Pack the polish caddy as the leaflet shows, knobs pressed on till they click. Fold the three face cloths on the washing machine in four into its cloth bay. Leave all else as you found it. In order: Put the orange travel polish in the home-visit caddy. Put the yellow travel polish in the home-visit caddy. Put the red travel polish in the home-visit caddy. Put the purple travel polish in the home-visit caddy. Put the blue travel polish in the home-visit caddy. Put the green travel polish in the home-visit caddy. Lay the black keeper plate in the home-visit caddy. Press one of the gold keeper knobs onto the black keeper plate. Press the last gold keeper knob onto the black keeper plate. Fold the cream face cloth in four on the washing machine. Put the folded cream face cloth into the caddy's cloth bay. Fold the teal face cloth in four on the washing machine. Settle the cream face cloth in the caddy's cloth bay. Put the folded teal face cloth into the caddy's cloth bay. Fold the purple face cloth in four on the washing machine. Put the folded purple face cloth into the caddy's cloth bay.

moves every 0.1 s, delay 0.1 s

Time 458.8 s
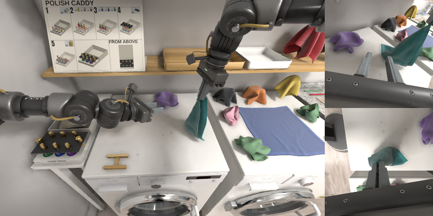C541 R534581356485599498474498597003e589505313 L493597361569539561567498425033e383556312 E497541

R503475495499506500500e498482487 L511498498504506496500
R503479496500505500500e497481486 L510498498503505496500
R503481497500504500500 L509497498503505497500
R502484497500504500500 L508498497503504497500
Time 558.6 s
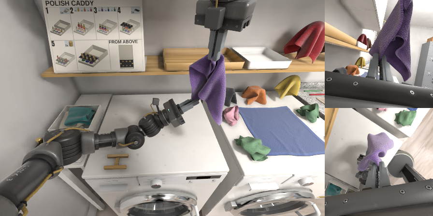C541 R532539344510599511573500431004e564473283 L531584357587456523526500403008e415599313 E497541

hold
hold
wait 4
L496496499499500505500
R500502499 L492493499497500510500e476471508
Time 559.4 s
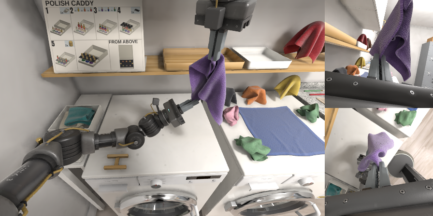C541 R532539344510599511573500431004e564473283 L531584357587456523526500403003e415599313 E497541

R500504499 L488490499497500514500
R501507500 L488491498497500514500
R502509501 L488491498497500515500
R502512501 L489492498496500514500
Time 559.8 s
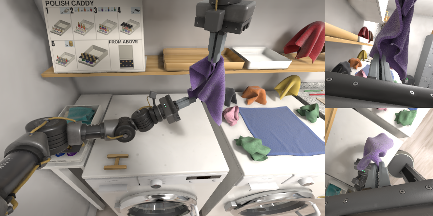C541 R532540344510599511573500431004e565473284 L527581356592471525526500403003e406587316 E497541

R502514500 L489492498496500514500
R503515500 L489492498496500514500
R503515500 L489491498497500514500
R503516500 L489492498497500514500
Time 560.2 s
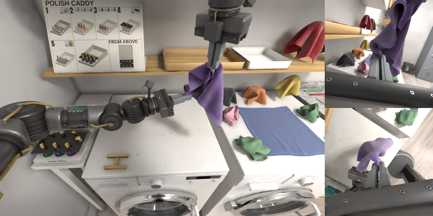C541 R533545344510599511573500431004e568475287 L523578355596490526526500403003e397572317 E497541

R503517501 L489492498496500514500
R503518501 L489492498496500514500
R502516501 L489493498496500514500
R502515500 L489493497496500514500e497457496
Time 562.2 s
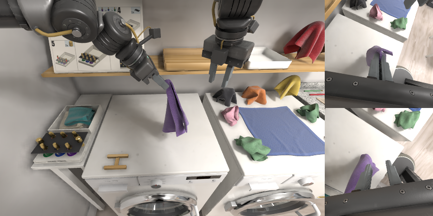C541 R541559345510599511573500432032e579480292 L499564350560578516526500404003e403505305 E497541

R506513502502481497500e512506504 L488494496497500514500e524475488
R505513502502481497500e515510507 L489494496497500513500
R505512502502480498500 L490495496497500512500
R506512502503480499500 L491496497497500512500
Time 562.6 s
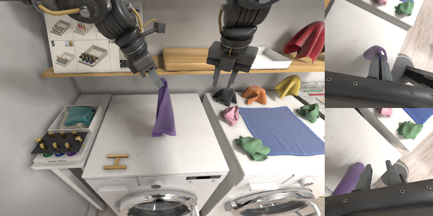C541 R545563346510598515587499450032e584482293 L494562348544589512526500404003e411496300 E497541

R505512502504481499500 L493496498497500510500
R504513501504482499500e518509503 L494497498498500509500
R503513502503482499500e520513506 L495497497498500508500
R502512502503482500500e520513506 L495497498498500508500
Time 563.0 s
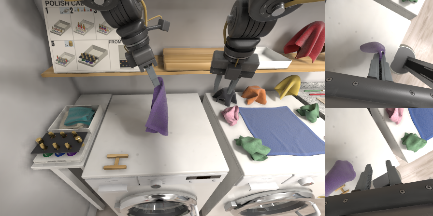C541 R547568347507597522597499475032e590485294 L491560347531595508526500403003e420490298 E497541

R502511503504482500500 L497498499498500507500
R502512502505482500500 L497499499499500506500
R501512502505482501500 L497499498499500505500
R500511502504483501500 L497498498499500505500
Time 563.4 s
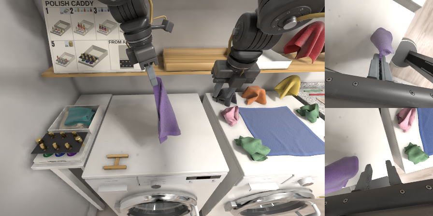C541 R548573348501596528600499500032e598490296 L490560346522597506526500404003e426488296 E497541

R499511502504484501500 L497499499499500505500
R499511501504485501500 L498500500499500504500
R500507501503490501500
R500502500
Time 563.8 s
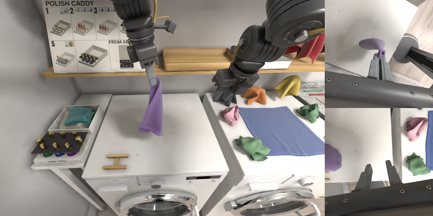C541 R548578348493594532598500522032e604495296 L489559346515599504526500403003e431486295 E497541

hold
L499499499
hold
hold
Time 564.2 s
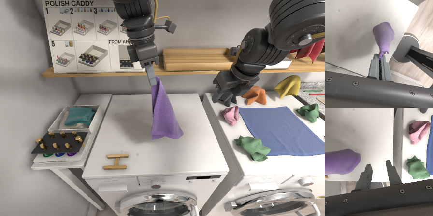C541 R548578348491594533597500526032e606495296 L489559346515599504526500403003e432486295 E497541

R500504501502494501500
R498509502504487501500
R497512502505483502500e517513499
R497511502505483503500
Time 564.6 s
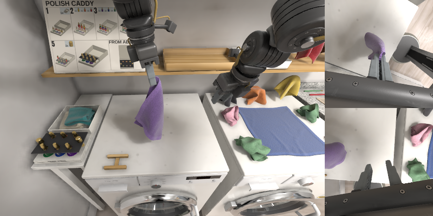C541 R547580349488593535594500533032e608497296 L489559346515599504526500403003e432486294 E497541

R497510501506483504500
R497510501506483504500
R497510501506483505500
R496510502506483505500
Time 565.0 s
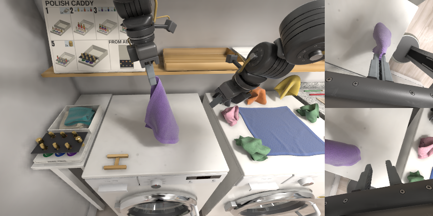C541 R546584350473589537582501557032e618506296 L489559346515599504526500403003e432486294 E497541

R495510502507483506500
R495510502507484506500
R495510501507485507500
R495509501506485507500
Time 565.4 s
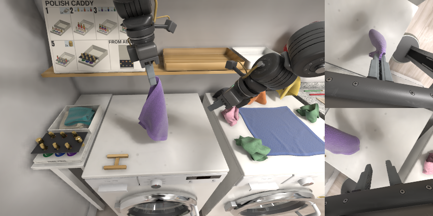C541 R544588350460584537569501573032e625514295 L489559346515599504526500403003e432486294 E497541

R495508501506486508500e517523494
R495508501506487508500e515523495
R495508500506488508500e515527496
R495508500505488508500e516532497
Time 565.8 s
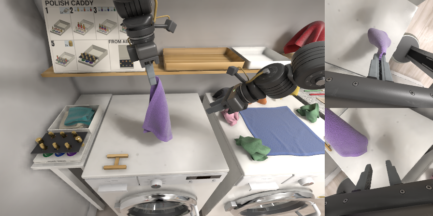C541 R542591351445576535553500585032e631523293 L489559346515599504526500403003e432486294 E497541

R495508500505490509500
R494507500504490510500
R493507499504490510500
R492506499504489510500
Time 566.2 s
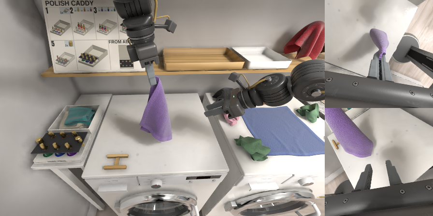C541 R540595351431566530540500592032e636534292 L489559346515599504526500403003e432486294 E497541

R491506499503489511500
R491505499503489512500
R490506499502489513500
R489505498502488513500
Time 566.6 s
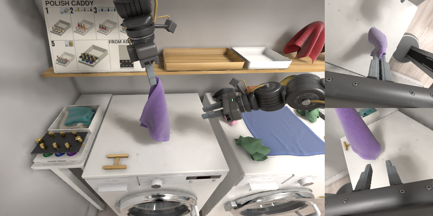C541 R537597350418554521526501597032e638542293 L489559346515599504526500403003e432486294 E497541

R488505498502488513500
R488504497502488514500
R488505497501489514500
R489504497501489514500
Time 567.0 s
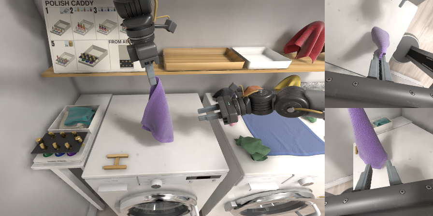C541 R532599350408537508509502600032e636550296 L489559346515599504526500403003e432486294 E497541

R489503498501489515500
R489503497501489514500
R492502498501493510500
hold
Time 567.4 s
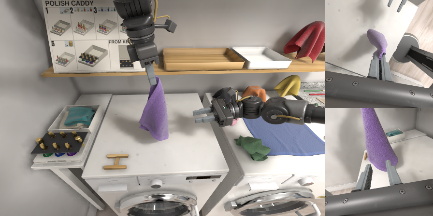C541 R528601349402519494494501600032e632559302 L489559346515599504526500403003e432486294 E497541

hold
R500499499500500500500
hold
hold
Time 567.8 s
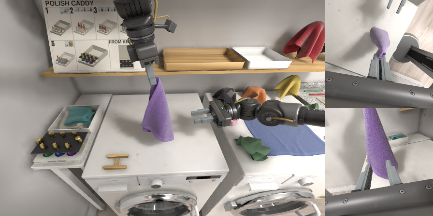C541 R527601348401515491491500600032e631561303 L489559346515599504526500403003e432486294 E497541

hold
hold
hold
hold
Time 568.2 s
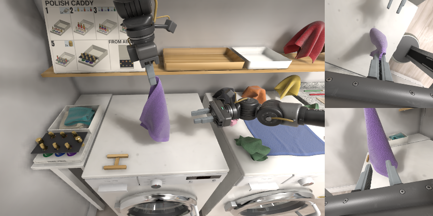C541 R527601348402515491491500600032e631561302 L489559346515599504526500403003e432486294 E497541

hold
hold
hold
hold
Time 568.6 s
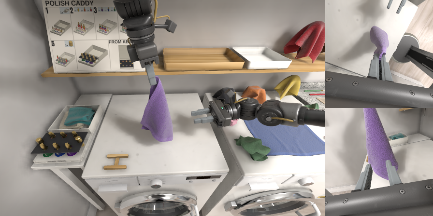C541 R527601348402515491491500600032e631561302 L489559346515599504526500403003e432486294 E497541

hold
hold
hold
hold
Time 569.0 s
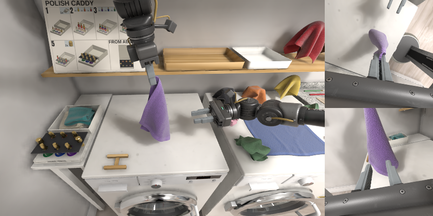C541 R527601348402515491491500600032e631561303 L489559346515599504526500403003e432486294 E497541

hold
hold
hold
hold
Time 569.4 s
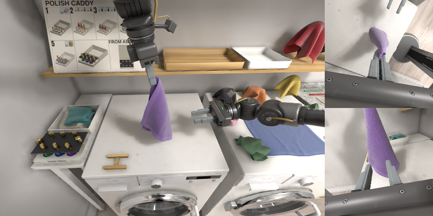C541 R527601348402515491491500600032e631561302 L489559346515599504526500403003e432486294 E497541

hold
hold
hold
hold
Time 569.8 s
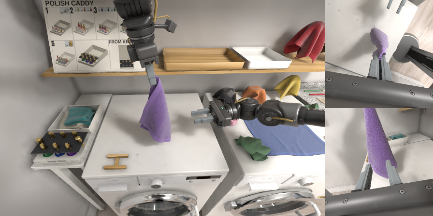C541 R527601348402515491491500600032e631561302 L489559346515599504526500403003e432486294 E497541

hold
hold
hold
hold
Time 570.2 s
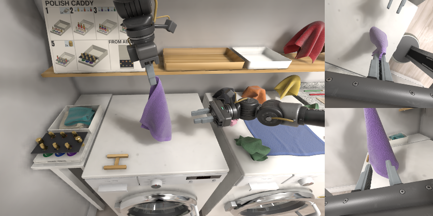C541 R527601348402515491491500600032e631561302 L489559346515599504526500403003e432486294 E497541

hold
hold
hold
hold
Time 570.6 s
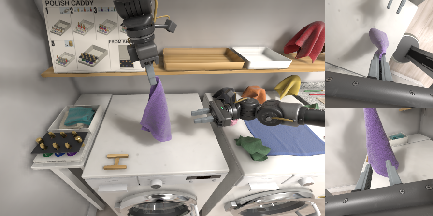C541 R527601348402515491491500600032e631561302 L489559346515599504526500403003e432486294 E497541

hold
hold
hold
hold
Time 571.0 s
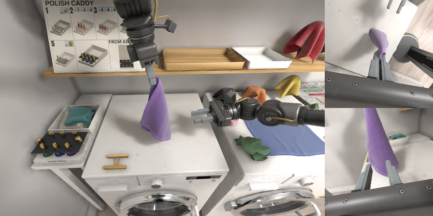C541 R527601348402515491491500600032e631561302 L489559346515599504526500403003e432486294 E497541

hold
hold
hold
hold
